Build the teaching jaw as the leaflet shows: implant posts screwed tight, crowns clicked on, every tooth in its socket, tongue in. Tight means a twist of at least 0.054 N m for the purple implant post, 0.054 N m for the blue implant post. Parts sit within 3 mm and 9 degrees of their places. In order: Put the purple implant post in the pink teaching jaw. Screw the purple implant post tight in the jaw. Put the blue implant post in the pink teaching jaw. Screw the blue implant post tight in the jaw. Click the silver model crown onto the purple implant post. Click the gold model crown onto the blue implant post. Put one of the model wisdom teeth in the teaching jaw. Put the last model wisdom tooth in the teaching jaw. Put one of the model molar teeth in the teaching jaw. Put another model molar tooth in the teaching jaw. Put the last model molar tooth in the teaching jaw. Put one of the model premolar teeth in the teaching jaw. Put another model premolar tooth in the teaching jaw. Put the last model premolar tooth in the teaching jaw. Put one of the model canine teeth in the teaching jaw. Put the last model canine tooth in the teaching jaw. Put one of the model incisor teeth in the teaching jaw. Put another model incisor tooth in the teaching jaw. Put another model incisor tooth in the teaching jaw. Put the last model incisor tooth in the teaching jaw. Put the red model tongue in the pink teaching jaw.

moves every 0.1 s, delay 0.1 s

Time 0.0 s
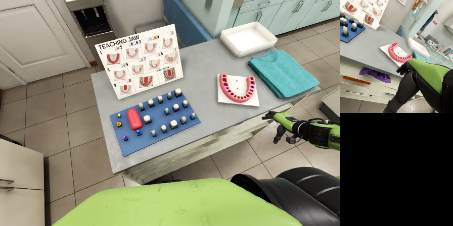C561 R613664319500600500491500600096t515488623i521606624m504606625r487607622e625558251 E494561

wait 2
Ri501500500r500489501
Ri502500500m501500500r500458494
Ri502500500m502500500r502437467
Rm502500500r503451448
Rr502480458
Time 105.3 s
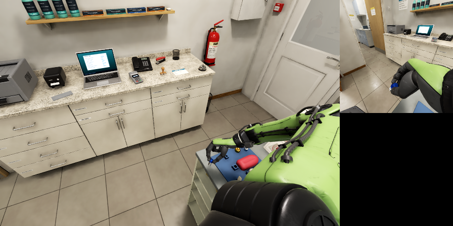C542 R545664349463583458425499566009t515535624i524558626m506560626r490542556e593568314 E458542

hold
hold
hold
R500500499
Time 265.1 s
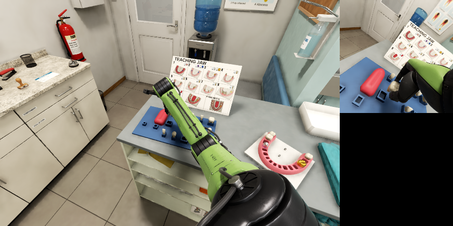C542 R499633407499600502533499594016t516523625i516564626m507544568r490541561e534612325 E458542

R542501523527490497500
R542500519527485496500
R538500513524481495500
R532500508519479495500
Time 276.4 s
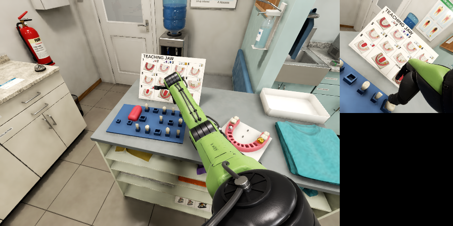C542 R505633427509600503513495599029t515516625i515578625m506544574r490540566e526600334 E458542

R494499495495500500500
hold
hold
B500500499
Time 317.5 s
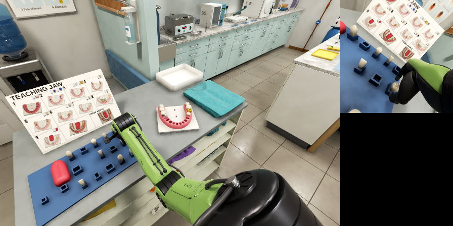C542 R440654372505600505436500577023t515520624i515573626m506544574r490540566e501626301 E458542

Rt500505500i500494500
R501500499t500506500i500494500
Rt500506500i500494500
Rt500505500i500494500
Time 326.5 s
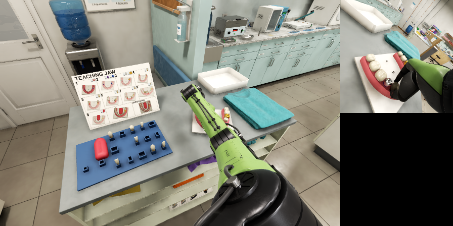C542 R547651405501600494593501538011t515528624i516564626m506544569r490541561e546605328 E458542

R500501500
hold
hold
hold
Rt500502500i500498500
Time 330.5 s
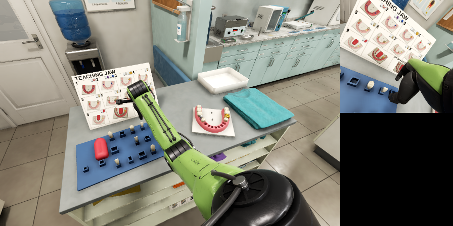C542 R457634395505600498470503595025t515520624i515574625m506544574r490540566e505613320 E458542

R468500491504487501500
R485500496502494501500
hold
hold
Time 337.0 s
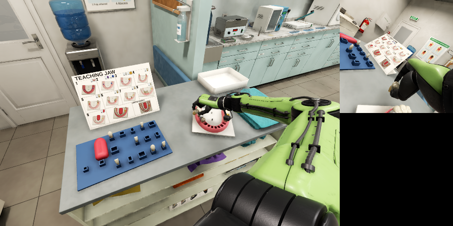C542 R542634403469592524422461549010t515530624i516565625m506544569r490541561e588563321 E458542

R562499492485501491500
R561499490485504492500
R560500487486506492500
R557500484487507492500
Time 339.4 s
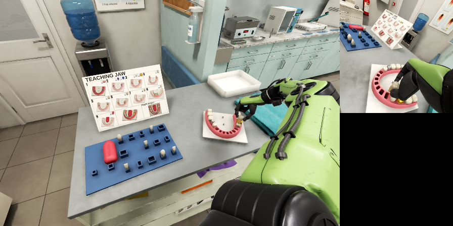C542 R589634391489599489425499566010t515530624i516565625m506544569r490541561e585559324 E458542

R499502501
R501510501503502499500
R503519500505503499500
R502522498505503499500
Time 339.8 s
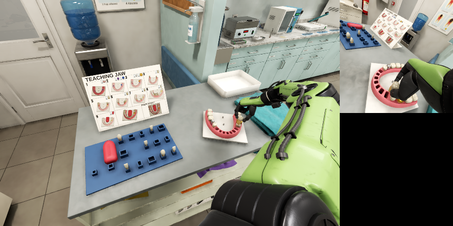C542 R590638391490599493427498568010t515530624i516565625m506544569r490541561e587561322 E458542

R500520498504501498500
R499512500503501498500
R499504501501500499500
hold
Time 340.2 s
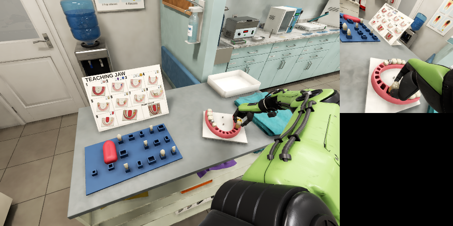C542 R589644391492600497428496569010t515530624i516565625m506544569r490541561e589563320 E458542

hold
hold
R499501500501500500500
R499503500502499500500
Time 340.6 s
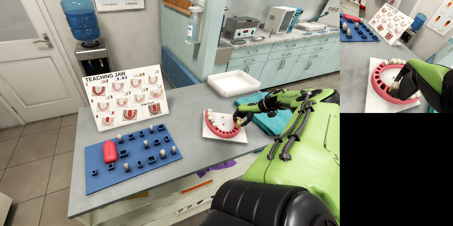C542 R589644391492600497427496569010t515530624i516565625m506544569r490541561e589563320 E458542

R498508499503500499500
R498512499503500498500
R498513498503500498500
R499512498503500498500
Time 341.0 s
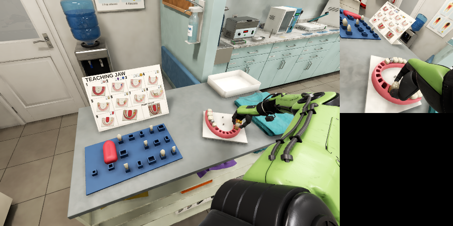C542 R589649391494600502427495568010t515530624i516565625m506544569r490541561e590564319 E458542

R499510499502501498500
R499508499502501498500
hold
R500501500
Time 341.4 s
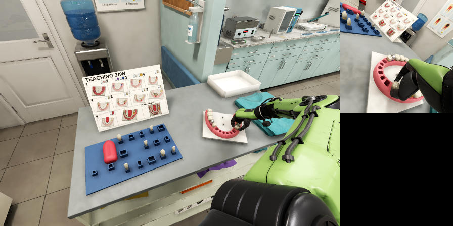C542 R589652390497600504428495569010t515530624i516565625m506544569r490541561e591565318 E458542

hold
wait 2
Rt501502500i500498500
Rt500499500i500499500
Rt500498500i500501500
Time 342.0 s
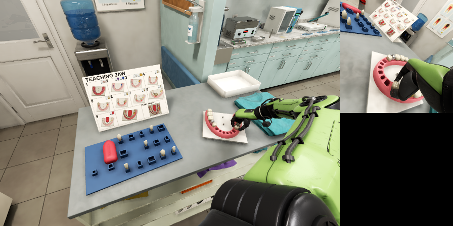C542 R589652391497600504428495569011t515529625i516566625m506544569r490541561e591565318 E458542

Rt500497500i500503500
Rt500496500i500504500
Rt500493500i500507500m500500501r500500501
Ri500504500m500499503r500499503
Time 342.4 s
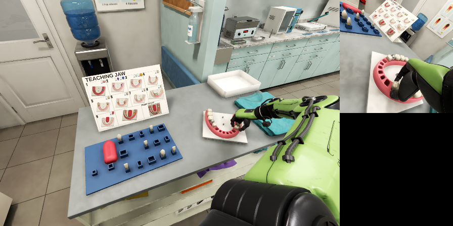C542 R589652390497600504428495569017t515525625i516569625m506544569r490541561e591565318 E458542

Ri500503500m500499504r500499504
Rm500500504r500499504
Ri499501500
hold
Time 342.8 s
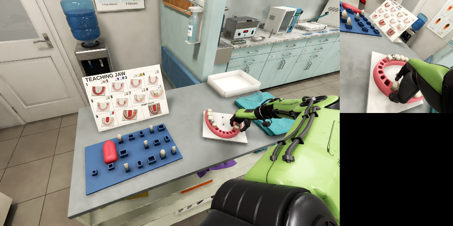C542 R589652390497600504428495569023t515521625i516573626m506543573r490540565e591565318 E458542

Rm500500501
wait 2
R500495500498500501500
R500487500496499503500
R500476501494499505500
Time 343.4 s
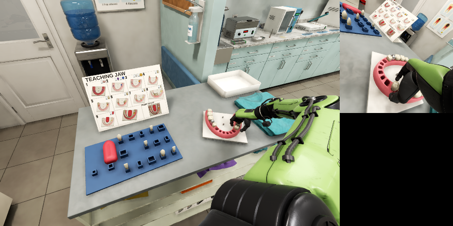C542 R589651390496600503428495569023t515521625i515574625m506543574r490540566e590564318 E458542

R500464502492499507500
R488462506494496508500
R468471511500493508500
R451483515505491507500
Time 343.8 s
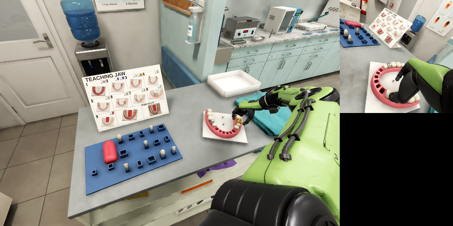C542 R587638392487599494426494567023t515521625i515574625m506543574r490540566e587561321 E458542

R443493515509491506500
R440499512511492505500
R439501508512493504500
R439501505512494504500
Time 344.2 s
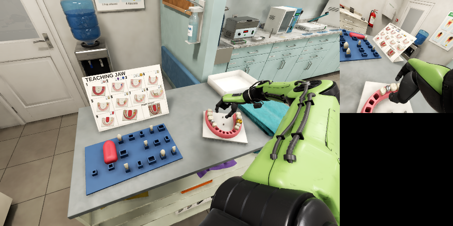C542 R563634398479598503419481555023t515521625i515574626m506543574r490540566e586558323 E458542

R438500501513496504500
R437501497514498504500
R438502493514501504500
R440502488514504504500
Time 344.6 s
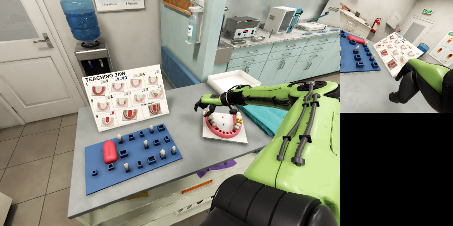C542 R533634399473594521417466544023t515521625i515574626m506543574r490540566e587561322 E458542

R443502483514507504500
R449501479512510504500
R455500477510513504500
R462500476508515503500
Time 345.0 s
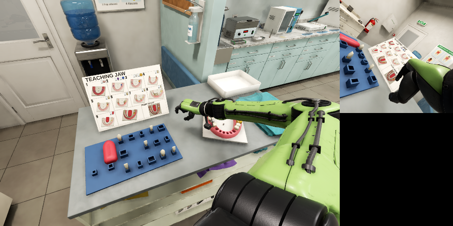C542 R510634393472587541425453546023t515521625i515574626m506543574r490540566e590576316 E458542

R468500475505517503500
R473499476502518502500
R475499477499518501500
R475500478495518501500
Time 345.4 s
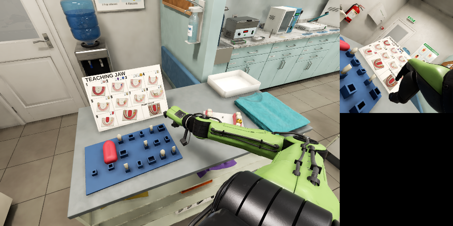C542 R497634383481583552440448561023t515521625i515574626m506543574r490540566e583603305 E458542

R473500479491518500500
R469499478487515498500
R464499476483511496500
R460500473480505494500
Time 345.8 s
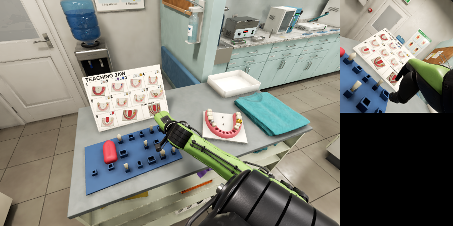C542 R485634373494591542457460581023t515520625i515574626m506543574r490540566e554628297 E458542

R456501470477499493500
R458500469478495492500
R464498470481492493500
R476498478487493495500
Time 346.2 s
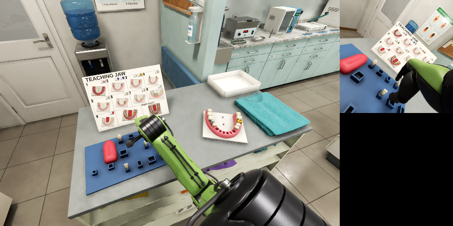C542 R469634361502599515453487588023t515520625i515574626m506543574r490540566e527633297 E458542

R490499489
R498500497
hold
R499501500500500500500
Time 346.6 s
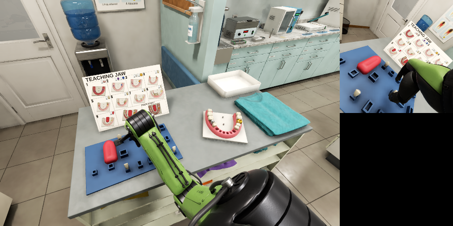C542 R463633355506600504448500585023t515520625i515574626m506543574r490540566e516632296 E458542

R499501500 B498500495
R500500500 B493500481
B487500462
B483501450
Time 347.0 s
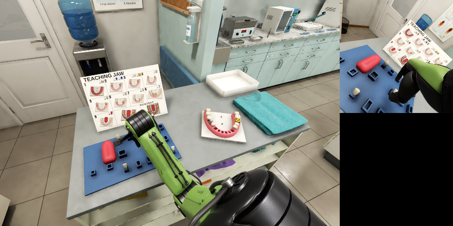C542 R463634355506600504447500585023t515521625i515574626m506543574r490540566e519632295 E458542

R503499499 B483501450
B486501462
R498500500 B493500482
hold
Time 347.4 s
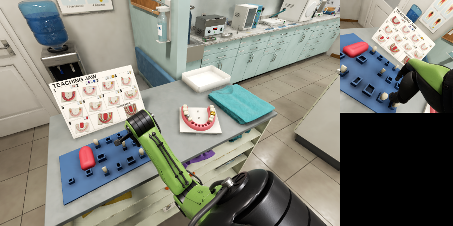C542 R463633355506600504448499585023t515520625i515574626m506543574r490540566e515632297 E458542

R497501501
hold
hold
hold
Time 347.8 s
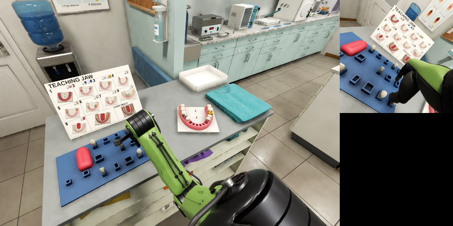C542 R463634355506600504447500585023t515520625i515574626m506543574r490540566e516632296 E458542

R500500500
hold
hold
hold
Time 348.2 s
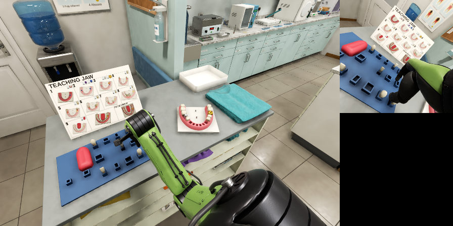C542 R463634355506600504447500585023t515520625i515574626m506543574r490540566e516632296 E458542

R501518500
R502535501500499500500
R502539501
R501534501
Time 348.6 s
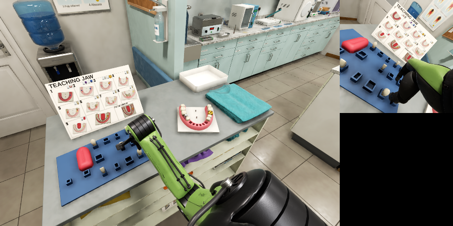C542 R464643355506600504447500585023t515520625i515574626m506543574r490540566e520635291 E458542

R500527500500500501500
R500519499
R500509500
R500503500
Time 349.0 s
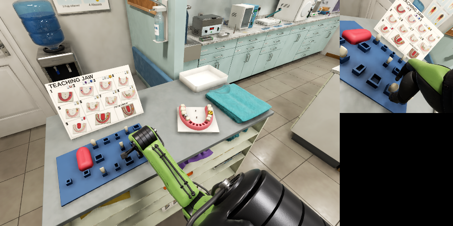C542 R464653355505600504447500585023t515520625i515574626m506543574r490540566e523636288 E458542

R500500500500500500500
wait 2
Rt500506500i500494500
hold
Rt500506500i500494500
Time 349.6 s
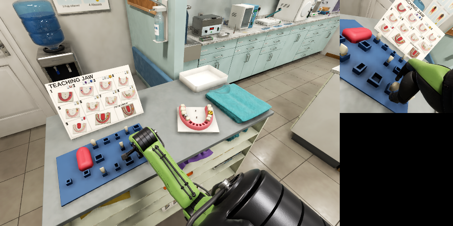C542 R464654355505600504447500585019t515523625i515571626m506543574r490540566e523636288 E458542

Rt500505500i500494500
Rt500505500i501494500
Rt500505500i501494500
Rt500505500i501494500
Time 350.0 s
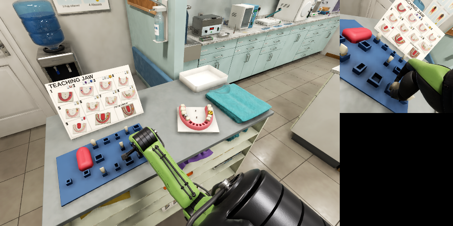C542 R464654355505600504447500585009t515530625i516564626m506543574r490540566e523636288 E458542

Rt500503499i500496499
Rt500505498i500495498m500500497r500501498
Rr500500497
R500498500m500500497r500500497
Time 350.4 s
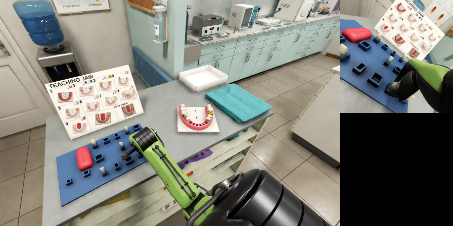C542 R464654355505600504447500585008t515530625i515562626m506544574r490540565e523636288 E458542

R500494500t500504499m500500497r500500497
R499491500
R499490500
R500490500
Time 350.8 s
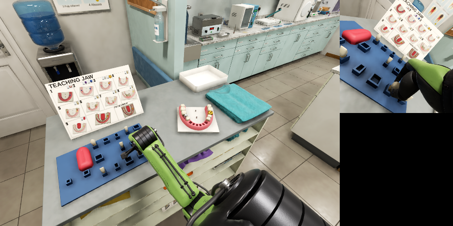C542 R464651355505600504447500585008t515530624i515562625m507544569r490540561e522636289 E458542

R500490500
R500487500500500499500
R500480500
R500473500
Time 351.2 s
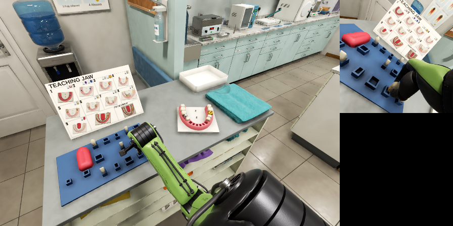C542 R464646355506600504447500585008t515530624i515562625m507544569r490540561e520635292 E458542

R500466500501500499500
R500472500
R500486499
hold
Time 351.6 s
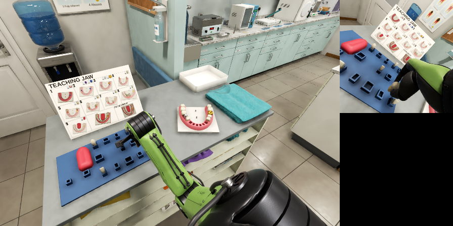C542 R464634355507600505447499585008t515530624i515562625m507544569r490540561e517633296 E458542

hold
hold
hold
R513500514499509499500
R528501528498518498500
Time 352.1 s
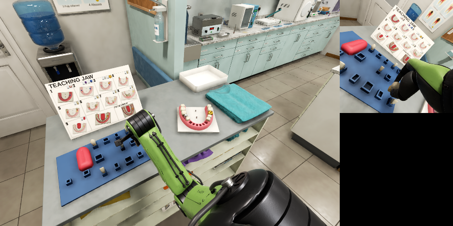C542 R464634356507600505448500585008t515530624i515562625m507544569r490540561e516632297 E458542

R538500536499523498500
R543500538499526498500
R546500538499528498500
R547499538500528498500
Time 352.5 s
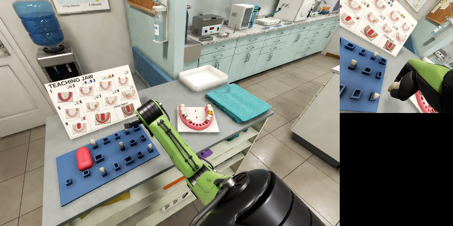C542 R483634373511599498487504599008t515530624i515562625m507544569r490540561e529625310 E458542

R548498538501528498500
R549499537501529499500
R550499535501529500500
R551499534502529500500
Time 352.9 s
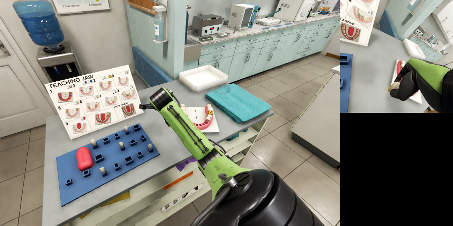C542 R501634387511599494525503597008t515530624i515562625m507544569r490540561e536619318 E458542

R551499532503529500500
R550500529503528501500
R544499524503525501500
R536499517503520501500
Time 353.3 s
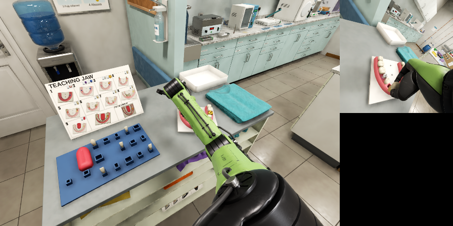C542 R522634400507600493563501578008t515530624i515562625m507544569r490540561e543610325 E458542

R520499509503511500500
R507500502
hold
hold
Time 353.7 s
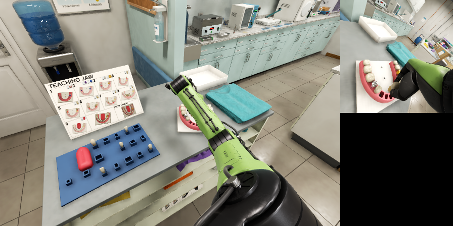C542 R530634404505600495573499568008t515530624i515562625m507544569r490540561e545606327 E458542

R499510498502499500500
R498520498504499501500
R498523498
R499519499502500501500
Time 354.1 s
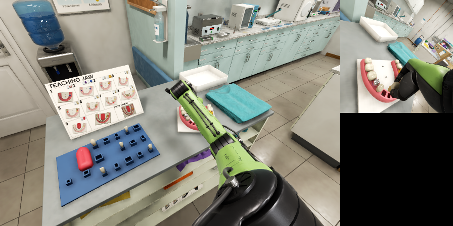C542 R529640403504600499573498569008t515530624i515562625m507544569r490540561e547609324 E458542

R499512500
hold
R500500500
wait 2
R498502499500499500500
